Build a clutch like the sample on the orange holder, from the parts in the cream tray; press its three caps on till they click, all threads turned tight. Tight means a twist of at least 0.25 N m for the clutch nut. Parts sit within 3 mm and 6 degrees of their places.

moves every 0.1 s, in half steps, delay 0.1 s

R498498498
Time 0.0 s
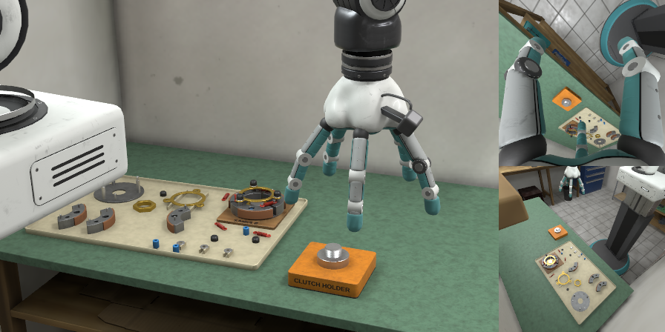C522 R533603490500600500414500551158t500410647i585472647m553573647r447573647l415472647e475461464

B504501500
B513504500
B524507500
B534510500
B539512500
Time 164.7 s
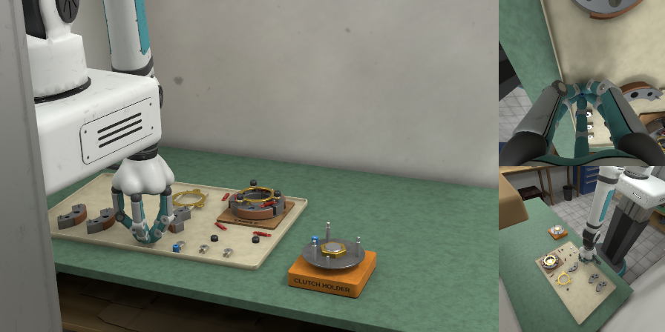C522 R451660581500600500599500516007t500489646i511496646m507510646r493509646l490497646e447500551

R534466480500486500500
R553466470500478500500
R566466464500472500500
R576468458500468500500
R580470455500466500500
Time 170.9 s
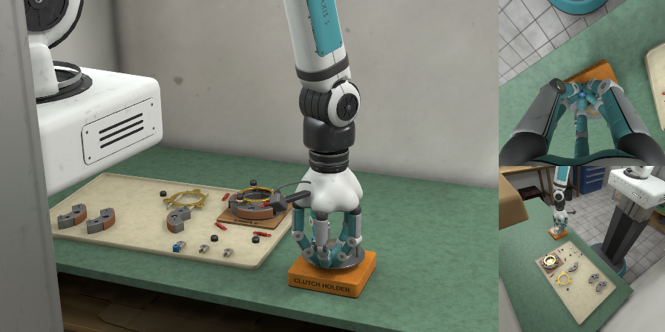C522 R527652540500600500529500596013t500486646i514496646m508513647r491512647l487496646e499493518

Ri502499500l497499500
hold
Rr499502500
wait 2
R500488500r499502501
R500474500
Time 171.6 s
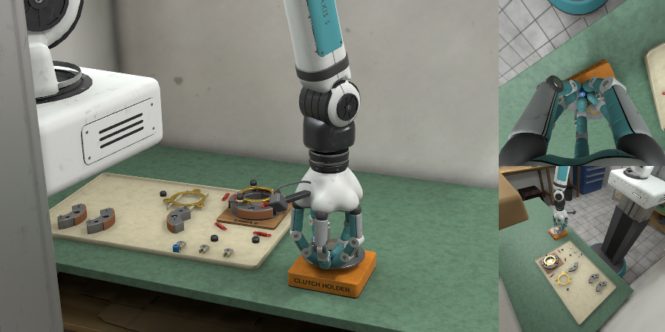C522 R527652540500600500529500596018t500483646i516495646m510515647r490514646l483495646e499493518

R498462498t500499500i500500501r500500501
R498456498i501500501m501500500
R498462498
R498476498
R500488498
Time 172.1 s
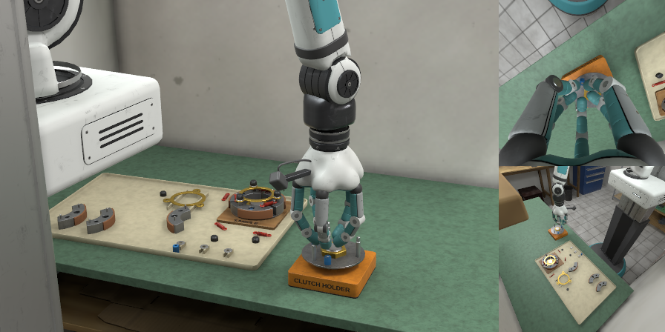C522 R527642540500600500529500596020t500482646i517495647m510515647r489515647l483495646e496486515

hold
hold
hold
Rt500492498i506498500m501502500r496505500l497499500
Rt500487502
Rt500479506i513496505
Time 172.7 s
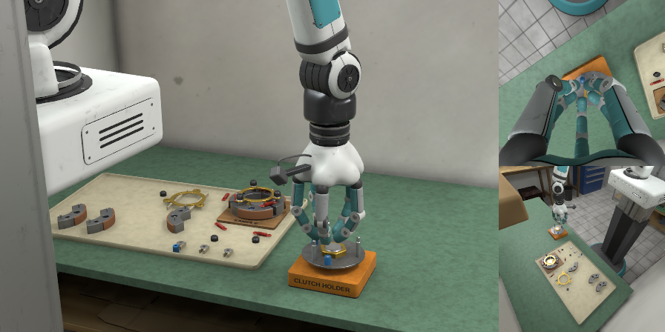C522 R527641540500600500529500596022t500481646i518495647m511515647r489515647l483495646e495485515

Rt500479505i513496504r497505499
Rt500478503i513496504r497505499
Rt500478501i513495503r497505499
Rt500478500i513495502r496505500
Rt500478498i514495502r495506500
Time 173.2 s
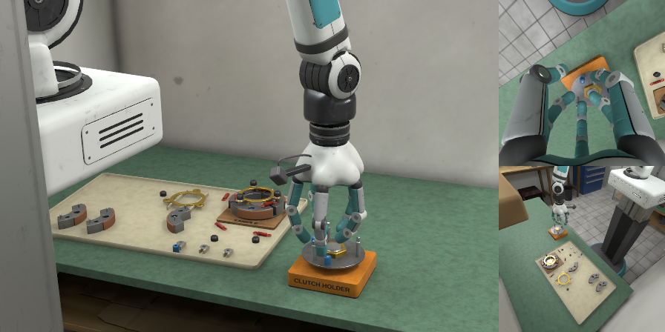C522 R527641540500600500529500596050t500449651i535489651m512517647r484523646l481494646e495485515

Rt500478496i514496501r495507500
Rt500478495i514496501r495507501
Rt500478494i514496500r494508501
Rt500479492i514495499r494508501
R496498499500498500500t500479490i514495498r494508500
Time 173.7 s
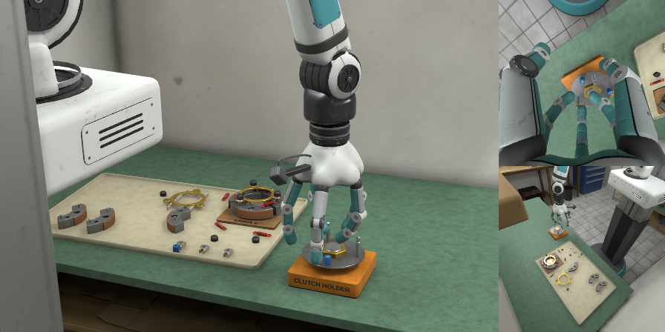C522 R527641540500600500529500596081t500414646i556482654m512517647r477532647l481494646e495485515

R487492506500496500500t500480489i514495498r495507500
R475488511500494500500t500485491i514496497
R458492518500490500500t500489492i514496496
R442496525500486500500t500491493i514496496
R428500533500482500500t500492494i513495495
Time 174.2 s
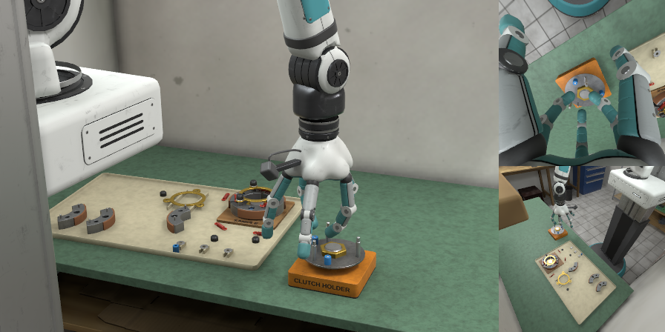C522 R522640543500600500524500597107t500386632i576475651m512517647r471541647l481494646e492483517

R417504539500480500500t500494496i512496495
R410506541502478500500t500495495i508497496
R406508543502476500500t500498498i507498496
R404512542500476502500t500497497i506498496
R404514544500476502500i506498496
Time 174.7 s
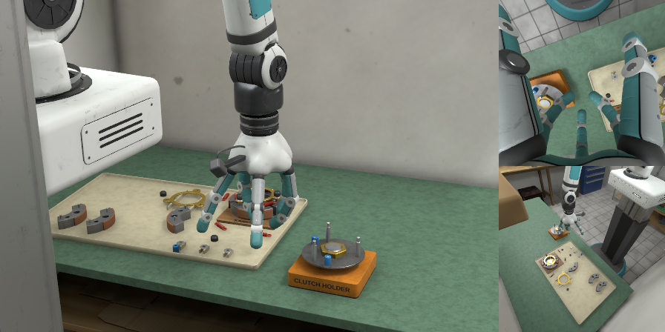C522 R499641554501600500504500600114t500376624i593470644m512517647r470541647l481494646e479482527

R406514545502476500500t500500499i507498495
R408516543502476500500t500501501i507498495
R417518539502478502500t500500499i507498495
R428518533500482502500t500498498i508497494
R444516524500486500500i507497494
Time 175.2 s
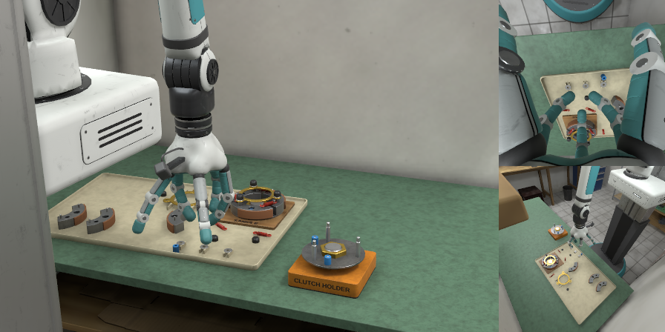C522 R473646566500600500482500598114t500376624i602467638m512517647r470541647l481494646e463486539

R462514517502490500500i506498494
R480510508i505498495
R494506501
hold
Ri501500499
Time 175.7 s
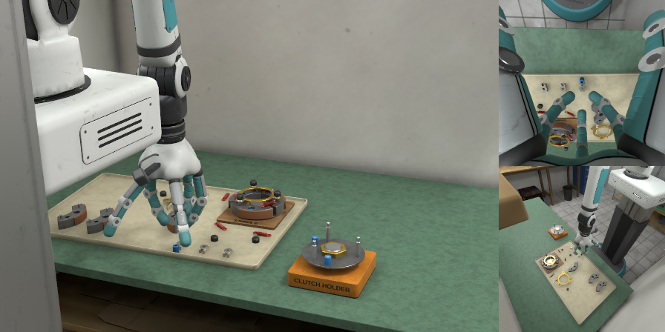C522 R464650571500600500474500597115t500375622i611464630m512517647r470541647l481494646e457489543

hold
hold
hold
hold
R501498496
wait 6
R500518498500498500500t500499499
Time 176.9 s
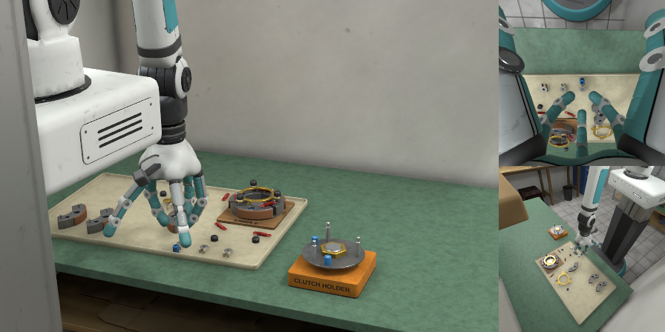C522 R464650570500600500474500597115t500375622i611464630m512517647r470541647l481494646e457489543

R500536498
R500540500
R500532500
R501524496
R501516496
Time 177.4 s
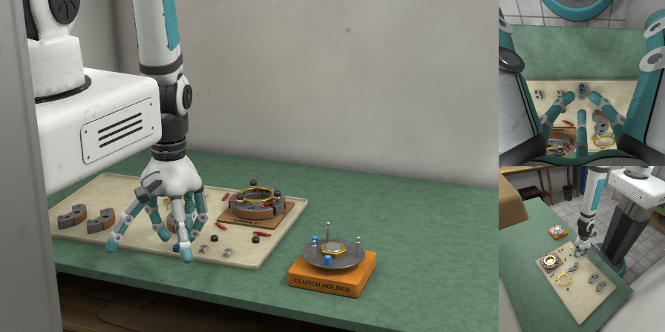C522 R464658571500600500473500596116t500374621i611464630m512517647r470541647l481494646e458496547

R500510498
R500506498
hold
hold
hold
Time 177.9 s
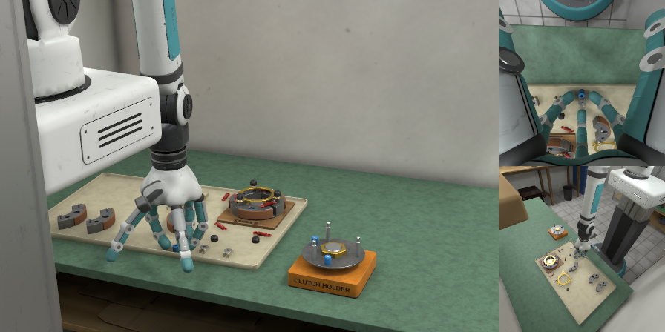C522 R464661571500600500473500596116t500374621i611464630m512517647r470541647l481494646e458499548

Rm499498500l503500500
hold
Rm499498500
Rm499498500l503501500
Rm499498500
Rm498498500l502501500
Rm498498500l503501500
Rm498498500
Rm499498500
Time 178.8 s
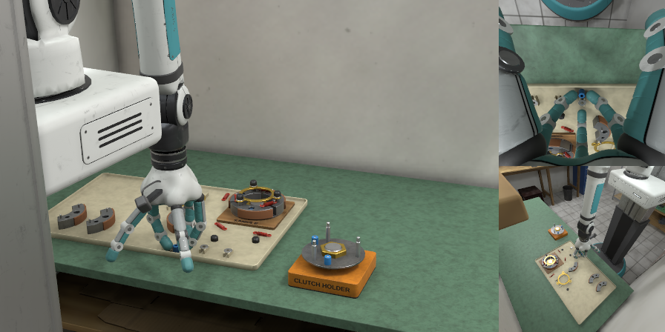C522 R464661571500600500473500596112t500374621i611464630m509513647r470541647l486495647e458499548

Rm499498500l503501500
Rm499498500
Rm498498500
Rl502501500
Rm498498500l502501500
Rl502502500
Rm498497499l503502499
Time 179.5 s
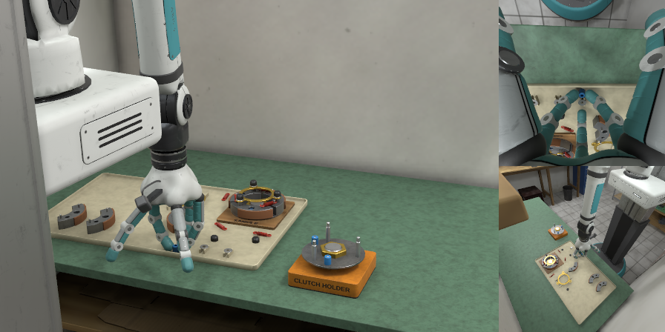C522 R464661571500600500473500596111t500374621i611464630m508511648r470541647l488496648e458499548

R500498498
R500490498m497495498l505503498
R500478498m496495497l505503497
R505464497500502500500
R514456493
R539454489500506500500
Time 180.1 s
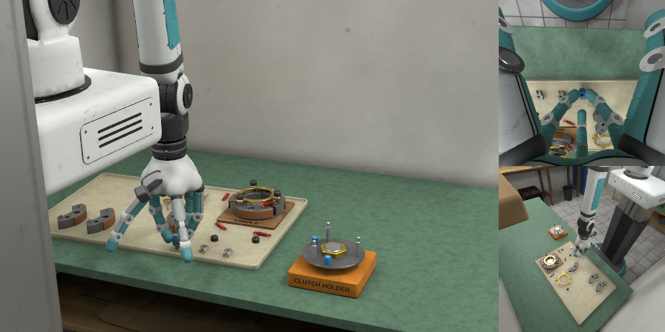C522 R464655571500600500474500597110t500374621i611464630m508509648r470541647l489496648e458495546

R563458482500512502500m497499499l502501499
R584464478500514502500m496499498l503501498
R595468474500516500500l504502498
R601470473500518498500m495498498l505503497
R601472471500518498500m495496497l505504497
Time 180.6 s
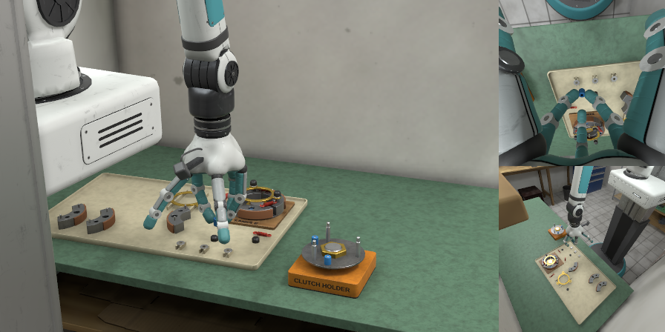C522 R485645565499600500486500599110t500374621i611464630m507511648r470541647l489496648e469487537

R601476473500518500500l505505497
R601478471500518500500
R603482471498518500500
R603484471498518498500
R603488473500518498500
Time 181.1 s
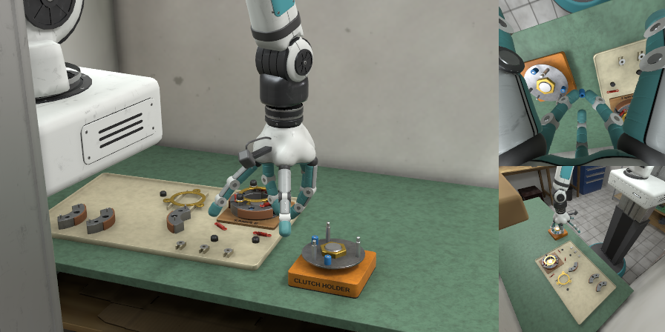C522 R514640558499600500503500600110t500374621i611464630m507511648r470541647l489497647e484485526

R601494473500518500500
R591502473500516500500
R578512479500514498500
R547524487
R522532494498504498500
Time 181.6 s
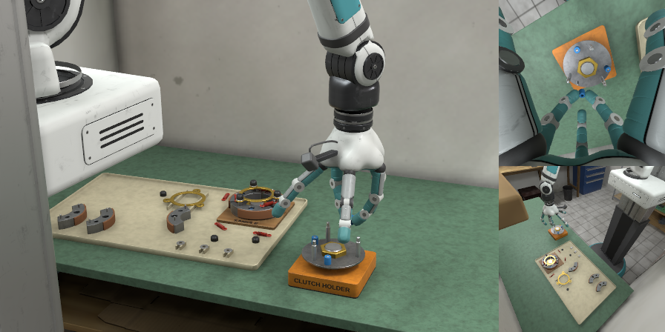C522 R538641552499600500518500598110t500374621i611464630m507511648r470541647l489497647e496490518

R505526497
R498512498
R498502500
hold
hold
hold
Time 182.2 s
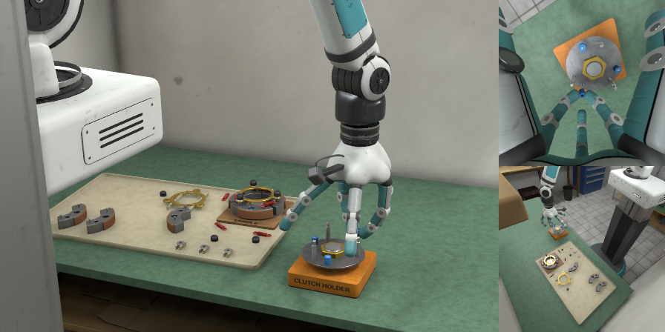C522 R540646552500600500519500598110t500374621i611464630m507511648r470541647l489497647e499495519

hold
hold
R498498500
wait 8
R498504498
R498510498
R498512498
R500508498
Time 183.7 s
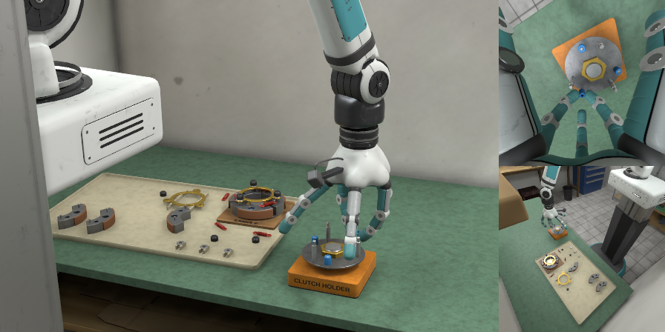C522 R539647552500600500519500598110t500374621i611464630m507511648r470541647l489497647e499496520

R500506498
R498506498
hold
hold
hold
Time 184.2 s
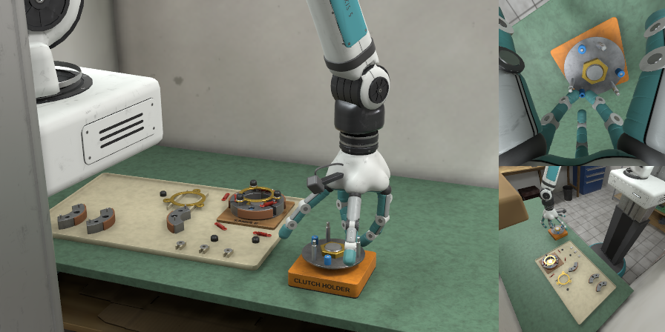C522 R540649552500600500519500598110t500374621i611464630m507511648r470541647l489497647e500498520

R500502498
R500504498
R498508500
R498508500
R500506498
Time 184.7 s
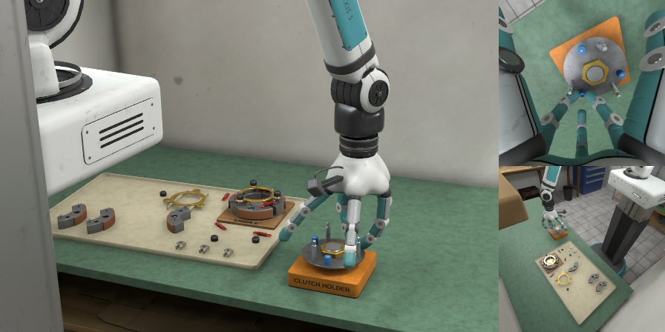C522 R539651552500600500519500598110t500374621i611464630m506511648r470541647l489497648e500499520

R500502498
hold
hold
R498500498m502502500l497499500
hold
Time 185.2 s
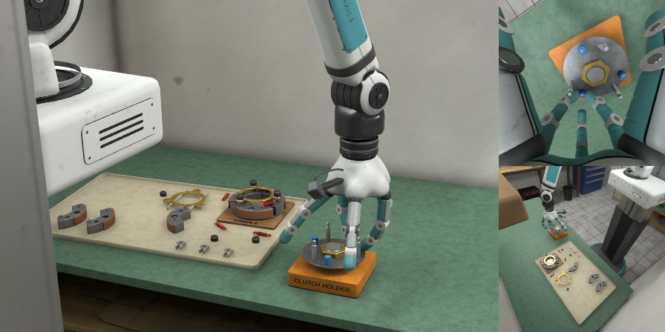C522 R540651552500600500519500598110t500374621i611464630m507511648r470541647l489497648e501500521

hold
Rm501502500l497499500
Rm501501500
Rm502502500l497499500
Rm502502500
Rm502502500l498499500
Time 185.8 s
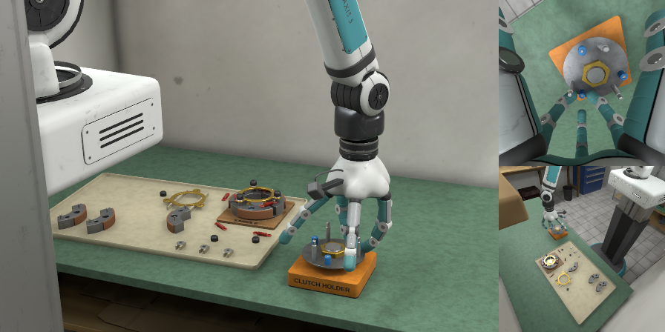C522 R540652552500600500519500598113t500374621i611464630m510514648r470541647l484495647e501500521

hold
hold
R498488500t500501501m500499499l500500499
R498476500
R500462498
R500454498
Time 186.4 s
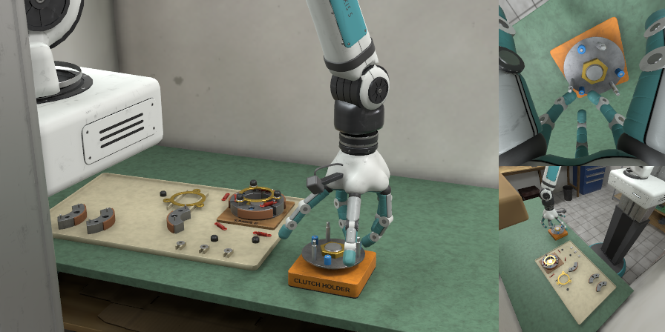C522 R539648552500600500519500598113t500375622i611464630m510514647r470541647l483494646e500498520

R498460498
R498470500
hold
R500494498
R500498498
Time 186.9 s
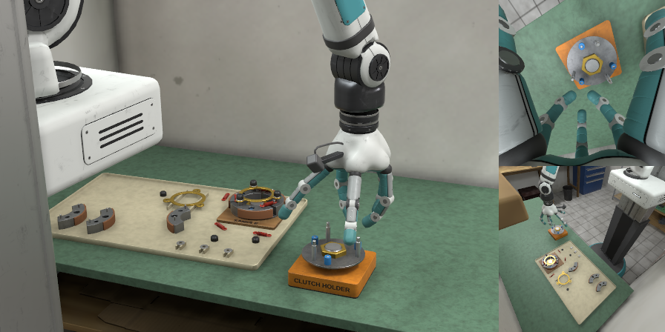C522 R539641552500600500519500598113t500375623i611464630m510514647r470541647l483494646e497491518

hold
Rm501501500l499500501
Rt500504504m506509503r496505501l487496505
Rt500514513i501500499m520527507r489515503l453485507
Rt500526520i500500501m529539506r483523502l429477497
Rt500530519i499500502m534546497r483523499l426476483
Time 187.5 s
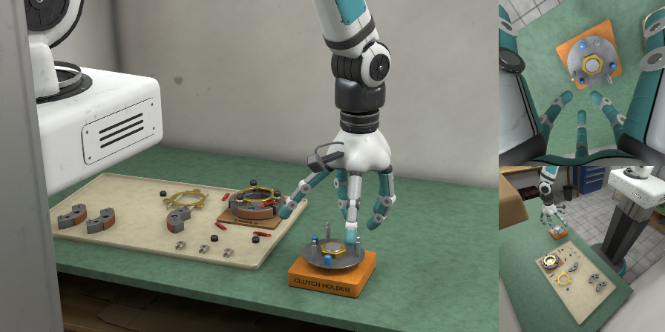C522 R540641552500600500519500598121t500380627i611464630m517523650r466546648l469490652e497491518

Ri499500501m526536493r487517497l450484481
Ri501500499r492511497
Rl485495489
Rl490497492
R496498499t500505500m500500499r501499500
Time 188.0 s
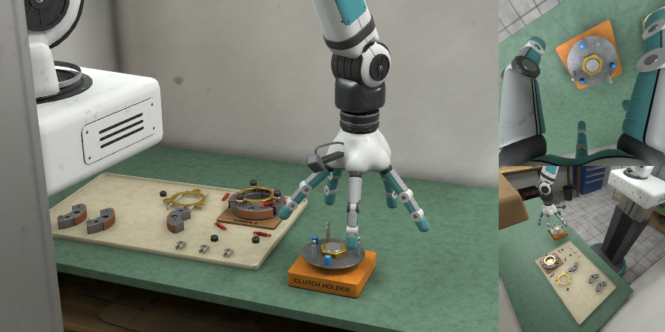C522 R540641552500600500519500598158t500410646i612464630m552571647r447572647l394466635e497491518

R487494504502506500500t500508500m497497499r503495500
R473490511502512500500t500510500m495494500r505493500
R456488518500518500500t500510500m494492500r506492500
R440492523500524500500t500509500m494492500r506492500
R427494530500532500500t500507500m494491500r507491500
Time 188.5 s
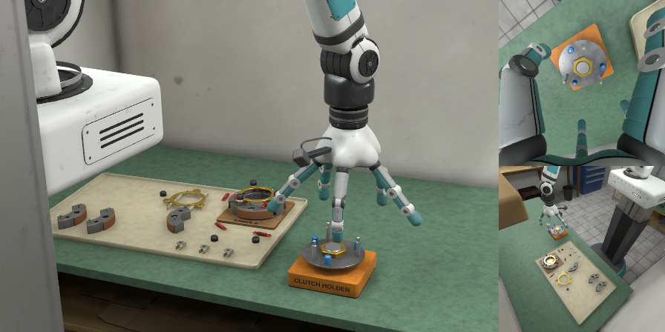C522 R534639554500600500528500596145t500421647i612464629m547566647r452565647l387464629e494489520

R413496536500538500500t500505500m494491500r506491500
R404498540500540500500t500505500m494491500r506491500
R402500542500542500500t500506500m494491500r506492500
R400500542500544502500t500507500m494491500r507491500
R400500542502544502500t500507500m493491500r507491500
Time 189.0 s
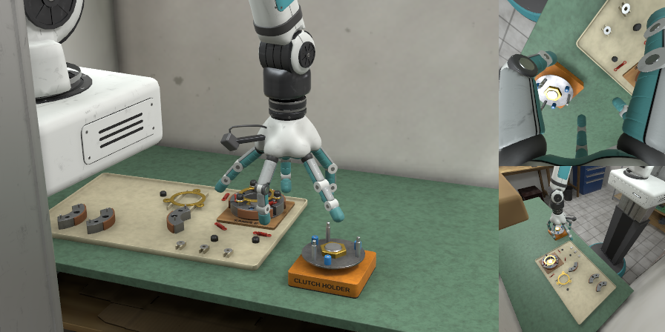C522 R510639565501600500560500580117t500431647i612464629m538553647r461552647l387464629e482485528

R400502542502544500500t500508500m493491500r507491500
R402502542500544500500t500508500m493491500r507491500
R401502540500544502500t500508500m493491500r507491500
R401504540502544502500t500508500m493490500r507491500
R402504542502544500500t500509500m493490500r507490500
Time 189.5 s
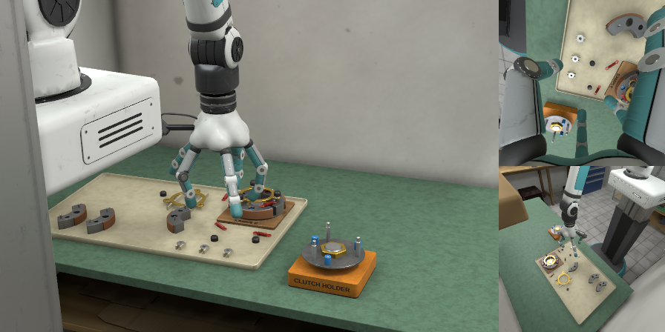C522 R482640577500600499588500548087t500443647i612464629m529540647r472539647l387464629e465484537

R402504542502544500500t500510500m493490500r507490500
R402506542500544502500t500511500m493490500r507490500
R402506540500544502500t500511500m493490500r507490500
R402506542502542500500t500511500m496495499r504495499
R402508540502542500500t500511500m497495499r503495499
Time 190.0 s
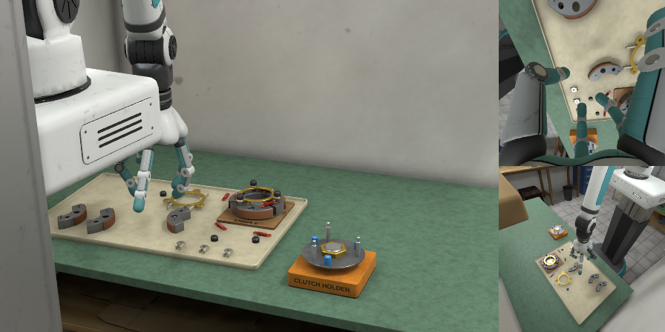C522 R454641589500600499600500508053t500458647i612464629m518525647r482525647l387464629e448487544

R411510536502540502500t500511500
R424510532502534502500t500502499r502498499
R442510523500526502500t500508497i499500502m494492497r506492497l502500502
R458508516500518500500t500502500i501500500m499500500r501500500l500499500
R478506508502510500500t500503501r499501501
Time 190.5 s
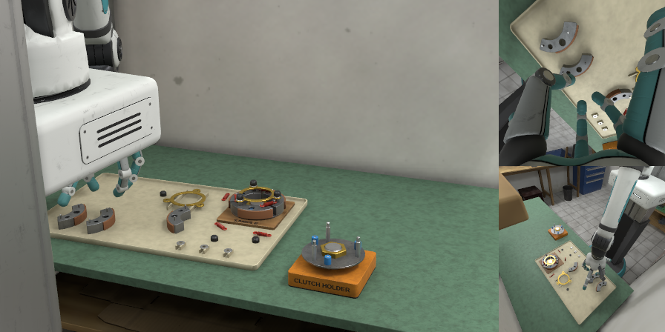C522 R432645599500600499597500474036t500470646i613464629m515519646r486520646l387464630e434493548

R491504502t500501502l499500499
Rt500505497i498500501m498497498r502496498l501501501
Rt500501500i499500500m501501500r499501500l499500499
Rm501501501
Rl497499497
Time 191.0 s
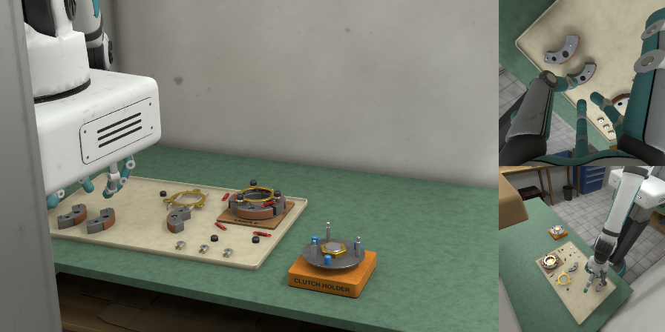C522 R428646600500600500595500470030t500476645i611464630m513518645r487518645l390464632e432495549

hold
Ri500500501
R503498496
Ri500500501
R503496496
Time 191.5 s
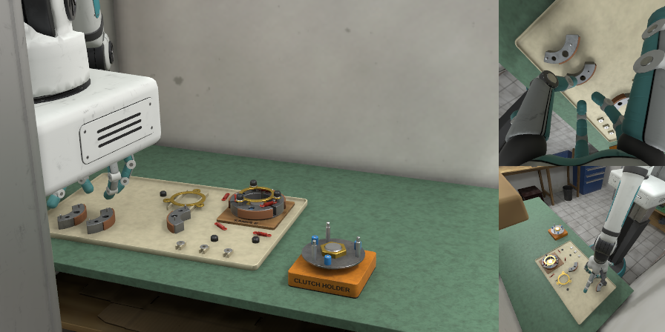C522 R429646600500600500595500470035t500474647i613463629m515521647r485521646l389464631e432495549

hold
Ri501500499
Ri502499498
R501512496500502500500
R501536496
R500550498i501500499
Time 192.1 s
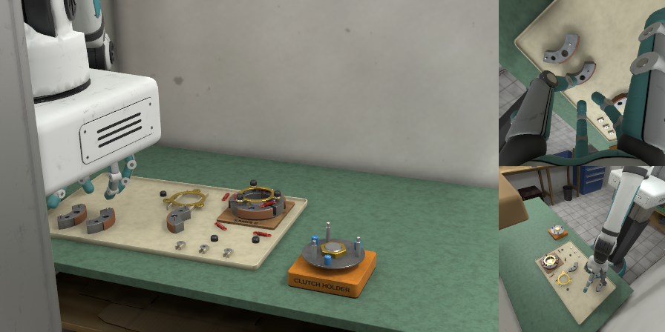C522 R429647600500600500595500469035t500474647i612464630m515521647r485521646l389464631e432496549

R500546498
R500536498
R501526496
R500516498
R500510498
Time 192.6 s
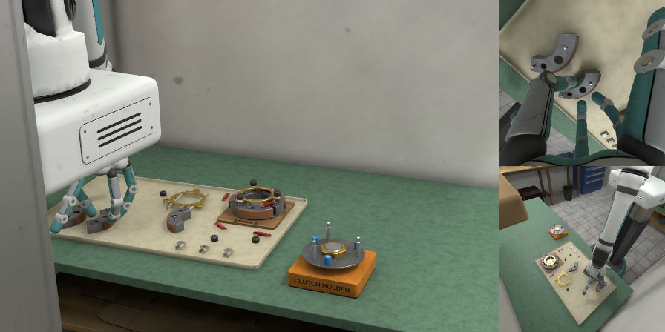C522 R429659600500600500595500469035t500474647i613463629m515521647r485521646l389464631e432505553

R500506498
hold
hold
hold
Rt500504500m498497500r502498501
Rt500507500m496494500r504495501
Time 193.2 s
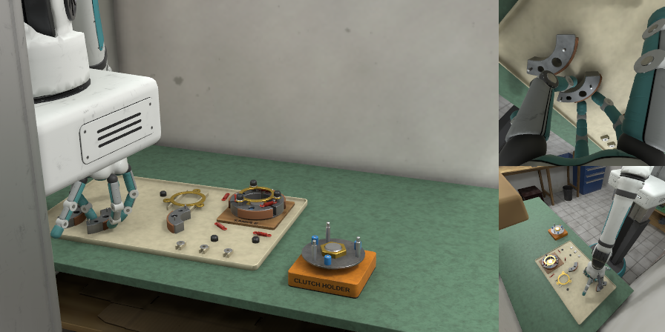C522 R429661600500600500595500469035t500474647i613463629m515521647r485521646l389464631e432507554

Rt500510500m494492500r506493500
Rt500505500m500499500r504495500
Rt500501500m499498499r501498499
Rt500507495i498501502m495493495r504494495l499500499
Rt500515491i494502505m491487492r508488492l502501502
Rt500520488m489484490r511485490l505502505
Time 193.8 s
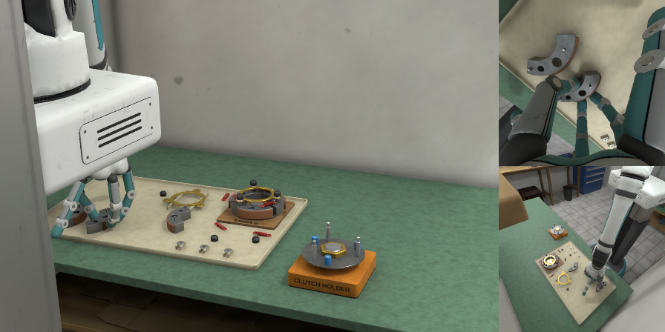C522 R429661600500600500595500469024t500481647i613464629m512517647r488516647l389464631e432507554

Rt500519489i494502505r510486491l507502506
Ri494502505m491485491l507502506
Ri494502505r508486491l506502504
Ri494502504l504501503
Ri494502504l504501502
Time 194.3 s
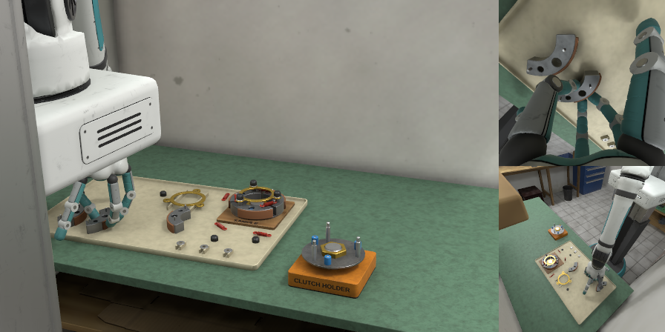C522 R429661600500600500595500469021t500482646i604467637m510515646r490515646l398467638e432507554

R503490496i493502504m492485492l505501503
R505480495i493502504r508486492l503501502
R516472491500498500500i493502504m493485491l504502502
R534470484500494500500i494502503
R554470474500492500500
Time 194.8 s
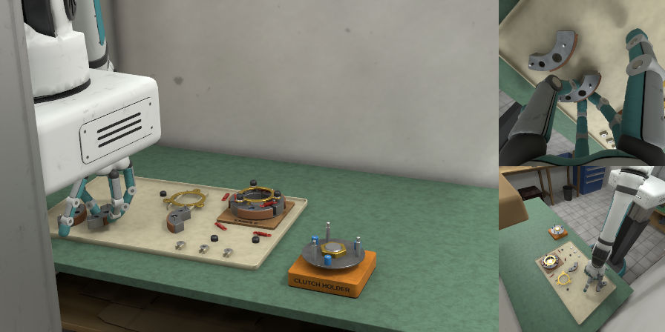C522 R430658599500600500595500470021t500482646i594470643m510515647r490515646l403468642e433504553

R569470469500492500500i496501502l504501502
R578472464500490500500l505501502
R587474460500488500500
R592476457500488500500
R594476457500488500500
